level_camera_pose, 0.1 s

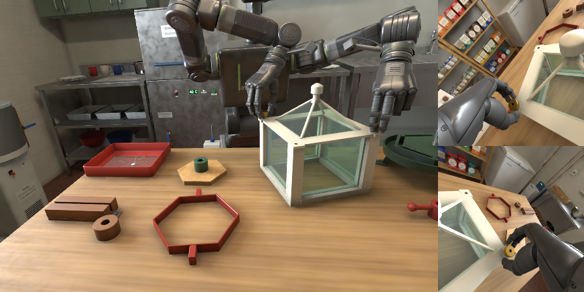R 119 212 733, 0 100 0, -81 0 -59, 31, tips 16 25 124, 24 70 126, 7 70 126, -10 42 58, -22 41 52. L 360 212 572, 0 100 0, 48 0 88, 28, tips 15 -26 124, 24 -70 126, 6 -69 126, -10 -42 57, -22 -41 52. Base. Camera 399, -3 39 92, 100 7 0
R530553433500600500419500441031t500500500i500500500m500500500r500500500l500500500 L590553393500600500548500588028t500500500i500500500m500500500r500500500l500500500 B500500500

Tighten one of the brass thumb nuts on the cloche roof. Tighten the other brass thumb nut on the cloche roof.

R530553433500600500454500411031t499499500i500499500r500499507l501498505 L590553393500600501511499599030t500502501i499500500m500499500r500502506l501502506
